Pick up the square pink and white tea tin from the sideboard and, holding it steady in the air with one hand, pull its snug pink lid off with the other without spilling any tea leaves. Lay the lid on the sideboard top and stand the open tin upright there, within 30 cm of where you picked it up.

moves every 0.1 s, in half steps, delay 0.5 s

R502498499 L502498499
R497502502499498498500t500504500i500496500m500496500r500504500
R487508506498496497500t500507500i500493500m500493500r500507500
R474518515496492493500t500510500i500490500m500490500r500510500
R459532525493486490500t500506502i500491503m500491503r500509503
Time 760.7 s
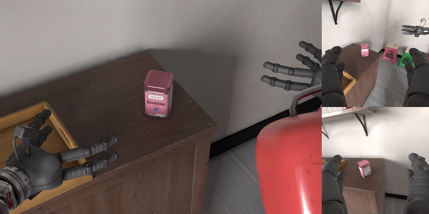C543 R577664468429507570571508570126t518426647i518574647m482574647r482426647e629731388 L466650392547519586588494453126t518574647i518426647m482426647r482574647e433700286

R447544536491482487500t500523503i500466503m500466503r500534503
R437554542492480484500t500498499i500500499m500500499r500500499e495484535
R433556543490478482500t500497498i500504497m500504497r500496497e489480541
R430558542489476481500t500500499i500499499m500499499r500501499e485476546
R431558544491476480500t500498499i500508498m500508498r500492498e482472548
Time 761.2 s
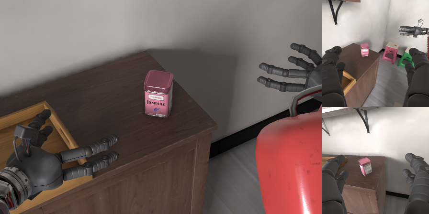C543 R572669471426513566567507574113t518435647i518564647m482564647r482436647e629730390 L466650392547519586588494453126t518574647i518426647m482426647r482574647e433700286

R433556543494476480500i500505499m500505499r500495499e477470549
R433556543494476480500e474468551
R433556543494478480500e467466551
R429558545495476479500e459462554
R429556545495476479500e451458552
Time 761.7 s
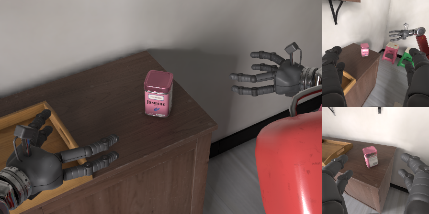C543 R554685483418531548551505586096t518442648i518554648m482554648r482446648e626724401 L466650392547519586588494453126t518574647i518426647m482426647r482574647e433700286

R436552541497478481500
R440546536498480482500
R453536527498486487500
R471522517499490491500
R487510509
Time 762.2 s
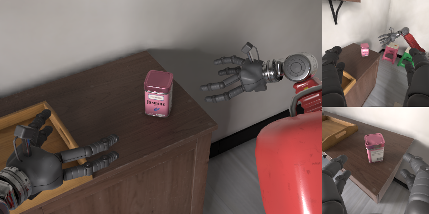C543 R537700493416546529534502594109t518437647i518563647m482563647r482437647e619717412 L466650392547519586588494453126t518574647i518426647m482426647r482574647e433700286

R495500503502498499500
R499498498
hold
hold
hold
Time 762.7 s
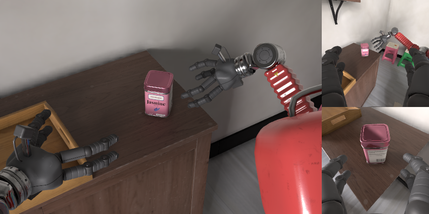C543 R525710500419557516520500598109t518437647i518563647m482563647r482437647e608706423 L466650392547519586588494453126t518574647i518426647m482426647r482574647e433700286

hold
R502494499
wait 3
R493502500t500503500i500499500m500499500r500501500
R481512503t500506500i500496500m500496500r500504500
R463526506
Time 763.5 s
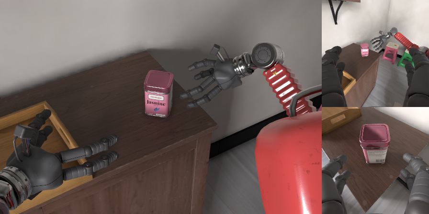C543 R525710500419557516520500598109t518437647i518563647m482563647r482437647e608706423 L466650392547519586588494453126t518574647i518426647m482426647r482574647e433700287

R451534509499502498500i500496500m500496500r500504500
R440540511i500496500m500496500r500504500
R439540510t500501500i500496500m500496500r500504500e446490498
R450534507t500501500i500496500m500496500r500504500
R460526505t500502500i500495500m500495500r500505500
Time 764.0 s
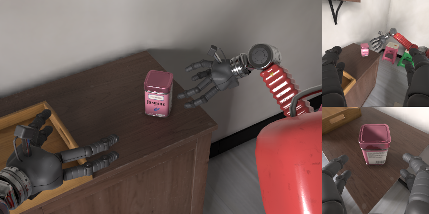C543 R521713501419557516519500598102t518442647i518560647m482560647r482440647e605705423 L466650392547519586588494453126t518574647i518426647m482426647r482574647e433700286

R472518505t500503500i500495500m500495500r500505500
R481512503t500503500i500495500m500495500r500505500
R489504502t500503500i500495500m500495500r500505500
R497498499t500503500i500495500m500495500r500505500
Rt500503500i500495500m500495500r500505500
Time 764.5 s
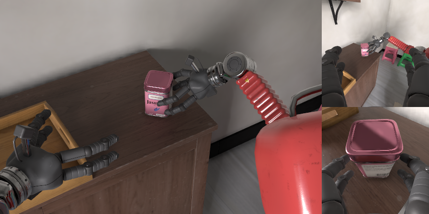C543 R506723504420558516520501598094t518444647i518555647m482555647r482445647e593702423 L466650392547519586588494453126t518574647i518426647m482426647r482574647e433700286

Rt500504500i500495500m500495500r500505500
Rt500504500i500495500m500495500r500505500
Rt500504500i500495500m500495500r500505500
Rt500504500i500495500m500495500r500505500
Rt500504500i500500499m500499500r500501500
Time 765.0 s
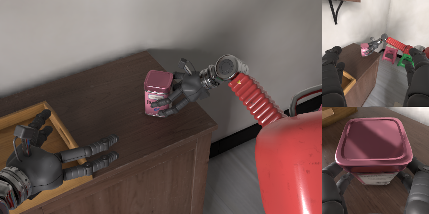C543 R503726504420558516520500598084t518448647i518548647m482548647r482452647e590701424 L466650392547519586588494453126t518574647i518426647m482426647r482574647e433700286

Rt500504500i500501500r500499500
Rt500504500i500501500r500499500
Rt500500499
Rt500517498i500473496m500474496r500526496
Rt500535491i500449483m500450483r500550483
Rt500548482i500436468m500436467r500564468
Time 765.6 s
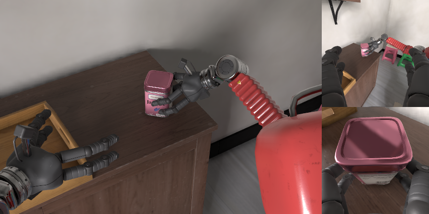C543 R504726505420558516520500598072t518456647i518544646m482543647r482456647e591701424 L466650392547519586588494453126t518574647i518426647m482426647r482574647e433700286

hold
Ri500438468
R502494499 Lt500498500i500502500m500502500r500498500
R502486499 L501498504497502502500t500495500i500505500m500505500r500495500
R502476499 L501500512493504504500t500495500i500505500m500505500r500495500
R499456498 L501506526487506509500t500496500i500505500m500505500r500495500
